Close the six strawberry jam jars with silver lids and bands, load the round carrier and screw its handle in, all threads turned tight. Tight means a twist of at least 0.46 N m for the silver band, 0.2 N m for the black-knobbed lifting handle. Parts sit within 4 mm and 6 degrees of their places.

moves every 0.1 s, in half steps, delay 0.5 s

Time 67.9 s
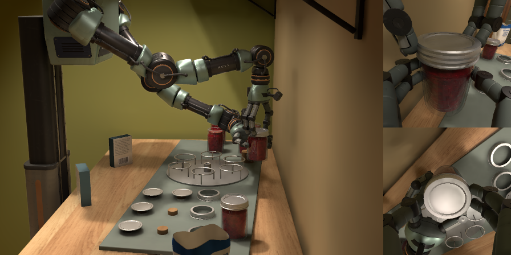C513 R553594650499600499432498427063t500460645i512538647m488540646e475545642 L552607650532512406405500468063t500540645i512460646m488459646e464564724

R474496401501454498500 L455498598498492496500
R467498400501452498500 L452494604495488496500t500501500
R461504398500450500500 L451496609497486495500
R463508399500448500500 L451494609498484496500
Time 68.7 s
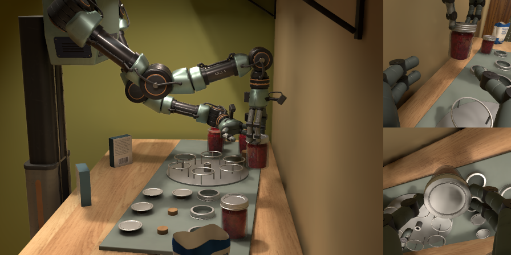C513 R549594626500600501464501407062t500460645i512538647m488540646e471553628 L543607673538511408407501462079t500549645i512453646m488453646e445576736

R466526408500446500500 L450494613498478499500
R471530420498448499500 L451496609500478500500
R477540438498454499500 L450500610502476501500
R484548460500462500500 L451506609502476501500
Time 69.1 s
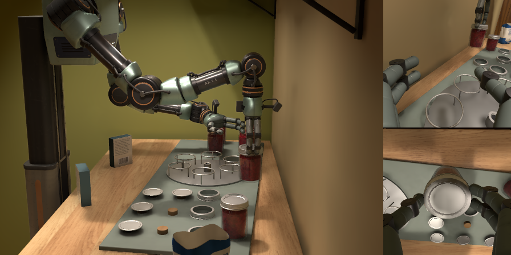C513 R541597602500600501509501400062t500460645i512538647m488540646e463559609 L532606700551509414414503449079t500549645i512453646m488453646e423580756

R490548478499474502500 L453518607500476503500
R495540493498486499500 L454528603499476502500
R499526502498494499500 L460542590499480502500
R499516502 L467552578499482502500
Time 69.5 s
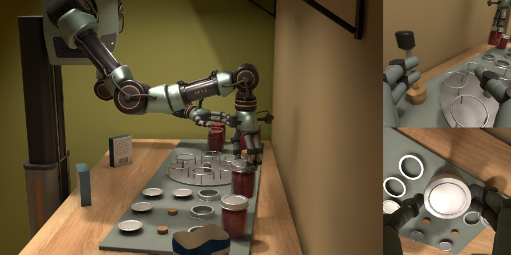C513 R534604582500600501546500411062t500460645i512538647m488540646e457560597 L521605724564510424423503436079t500549645i512453646m488453646e407573776

L483552551499488502500
L492546528499492502500
R497498500 L502532510
L506518500500498500500
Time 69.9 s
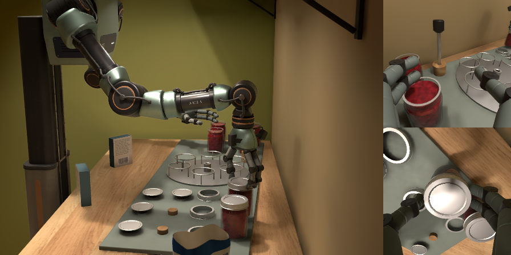C513 R533614578500600500561500420062t500460645i512538647m488540646e455560597 L512610747576512436435502424079t500549645i512453646m488453646e398563789

hold
L498500499
L498498499
hold
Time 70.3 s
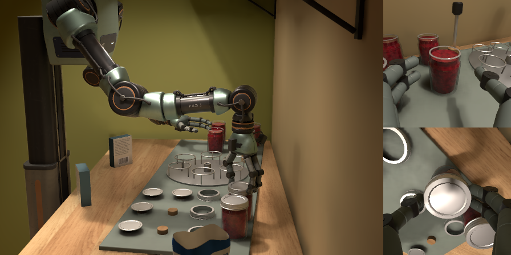C513 R533616578500600500561500421062t500460645i512538647m488540646e455560597 L509620757580512442441501419079t500549645i512453646m488453646e398565787

hold
hold
hold
R500498500 L500498500
hold
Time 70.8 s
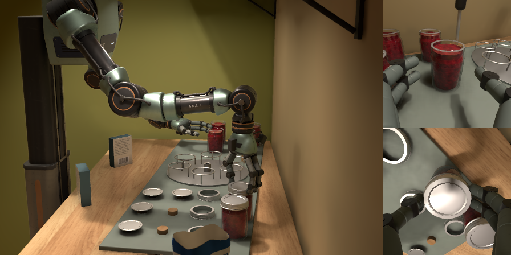C513 R533616579500600500561500421062t500460645i512538647m488540646e455561597 L510622757581512442442501419079t500549645i512453646m488453646e400567785

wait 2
R498498499501496498500t500520497i500486498m500484498 L502502494
Rt500499500i500499500m500499500 L510506488500498500500
R497490500t500499500i500501500m500501500 L518508482
R497480500500502500500t500498500i500503500m500503500 L524512478499498502500
R497472500500496500500t500498500i500504500m500504500 L527514478
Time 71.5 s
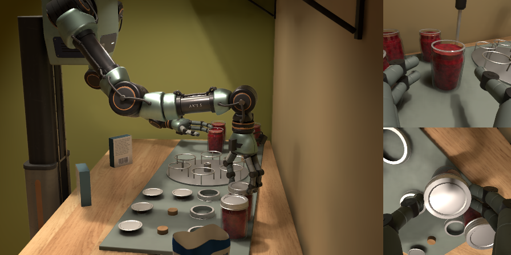C513 R533616579500600500561500421062t500460645i512538647m488540646e456560597 L510623757581512442442501419079t500549645i512453646m488453646e400567785

R493470505500484500500t500497500 L530514478
R480476517500464500500i500503500m500501500 L528512479
R466482534500448500500t500499500 L523510483
R449492553500436500500 L515508486
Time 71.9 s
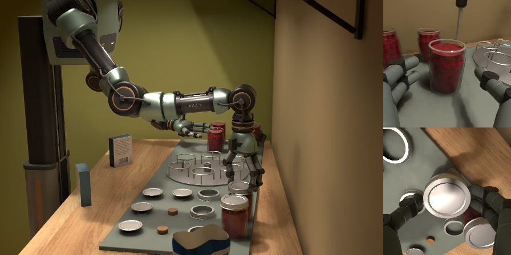C513 R533614579500600500562500421067t500457645i512540647m488542646e455560597 L514625754581512443443500418079t500549645i512453646m488453646e403570781

R435504566502426501500 L507504492
R429514571502424501500 L501500498
R426520574500424500500
R425528575500424500500
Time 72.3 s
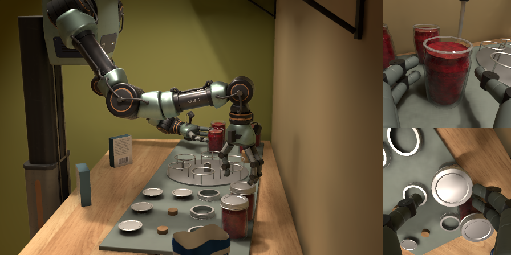C513 R530609582500600500579500439073t500454645i512544647m488544646e452563597 L521628749582512443443500418079t500549645i512453646m488453646e409574775

R427534572502424501500
R430540569500426503500
R433542566500426503500
R439542558502430501500
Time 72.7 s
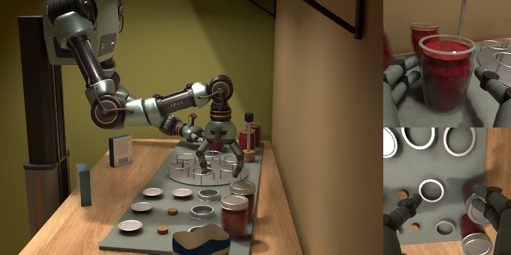C513 R515612598500600500600500491073t500455645i512544647m488544646e437573604 L522629748582512443443500418079t500549645i512453646m488453646e411574774

R448540548500438500500
R463536534500448500500 L498498499
R476530522500458500500
R488522508500472500500
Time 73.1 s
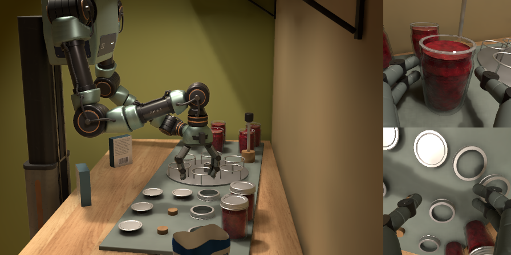C513 R500621613499600500589501546073t500455645i512544647m488544646e422579618 L522629748582512443443500418079t500549645i512453646m488453646e411574774

R495514503502484501500
R497506500500492500500
hold
hold
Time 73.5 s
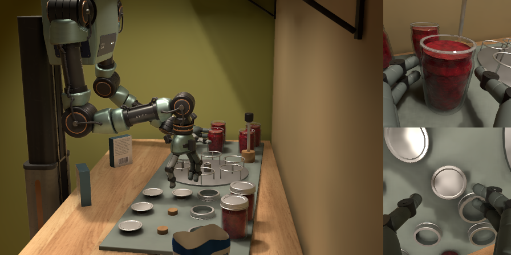C513 R491629621499600500563501577073t500455645i512544647m488544646e413581628 L522629748582512443443500418079t500549645i512453646m488453646e411574774

hold
R498506499 L497498500t500495500i500505500m500505500
R498516499501500498500 L497498500i500506500
R498520499 L497498500t500495500m500505500
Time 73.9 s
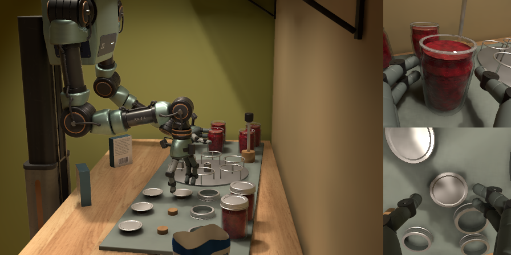C513 R491631622499600500557501582073t500455645i512544647m488544646e412581629 L522629748582512443443500418079t500549645i512453646m488453646e411574774

R498522499 Lt500495500i500505500m500505500
R500518500 Lt500495500i500505500m500505500
R500510500 Lt500495500i500505500m500505500
R498504499 Lt500494500
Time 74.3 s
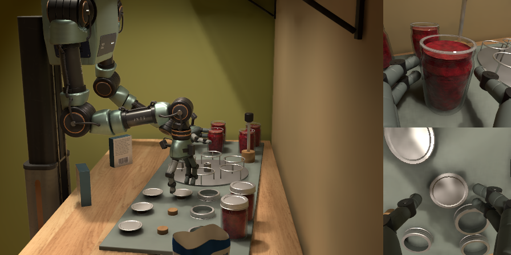C513 R491632622499600500557501582073t500455645i512544647m488544646e412581629 L522629748582512443443500418075t500547645i512454646m488455646e411574774

Lt500480497i500514498m500515498
Lt500467491i500525495m500525495
Lt500463489i500529494m500529494
Rt500504500i500496500m500496500 Lt500463488i500530493m500531493
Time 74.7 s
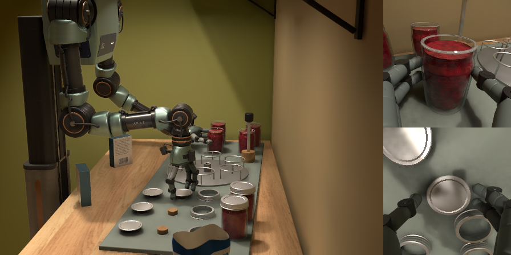C513 R491637622500600500557500582073t500455645i512544647m488544646e412581628 L522629749582512443443500418066t500542645i512460646m488459647e411574774

R499498502t500505500i500495500m500495500 Li500531493
Rt500505500m500495500
Rt500505500i500495500m500495500
Rt500505500i500495500m500495500
Rt500505500i500495500m500495500
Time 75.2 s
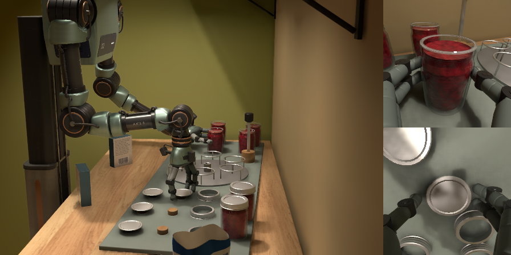C513 R491637622500600500557500582072t500455645i512544647m488544646e412581628 L522629749582512443443500418061t500539645i512461646m488460646e411574774

Rt500501500i500499500m500499500
Rt500503500i500498500m500498500
hold
R500496500500498500500t500504500m500497500 L498496499
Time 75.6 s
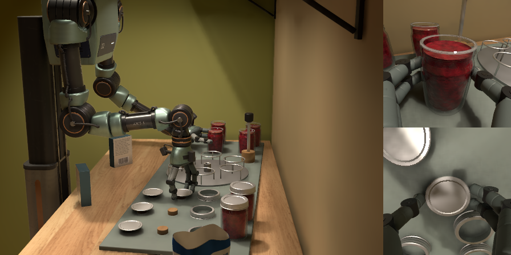C513 R491637622500600500557500582060t500461646i512538647m488538647e412581628 L522629749582512443443500418061t500539645i512461646m488460646e411574774

R500486500500492500500t500504499 L498484499
R506470500500482500500 L500468494
R523448501501468498500 L504450474501504498500
R541430504500454497500 L511438451501510498500
R559426506500448497500 L517446425498516499500
R570428508500446497500 L523462409498520499500
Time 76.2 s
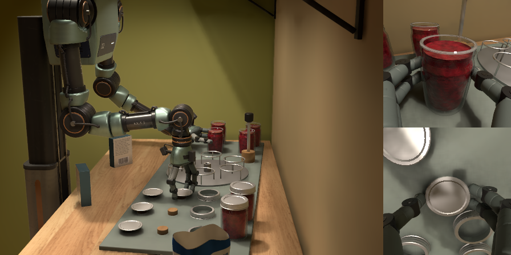C513 R492636622500600500555500583060t500461646i512538647m488538647e412581628 L522628748582513443443500418061t500539645i512461646m488460646e410574775

R577430511498444496500 L526474399500522500500
R579434513498444496500 L528482397500522500500
R578432517497444495500 L526486396500522500500
R575434520497444495500 L525490400500522500500
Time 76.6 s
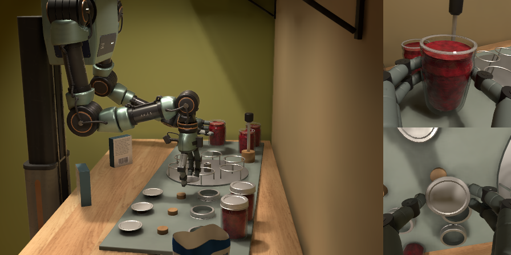C513 R500622623502600500527499596060t500461645i512538647m488538647e422580630 L524617739578512438438500422061t500539645i512461646m488460646e408574774

R576434526497442495500 L526490399500524500500
R576436531495440496500 L531490397500524500500
R574442537496438499500 L532492401500522500500
R573442544497434500500 L535490398500522500500
